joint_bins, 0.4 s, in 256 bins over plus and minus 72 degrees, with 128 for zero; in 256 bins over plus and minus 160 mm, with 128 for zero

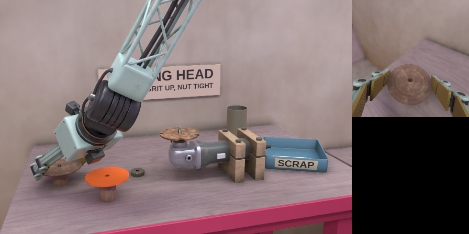R joints 21 60 88 -113 32 -38, 976 -546 56, 40 -68 -62, -86 -51 0, 112. Torso joints 151. Camera 891 392 437, -23 -93 -27, -97 25 -1

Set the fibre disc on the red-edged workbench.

128 128 128 128 128 128 162 128
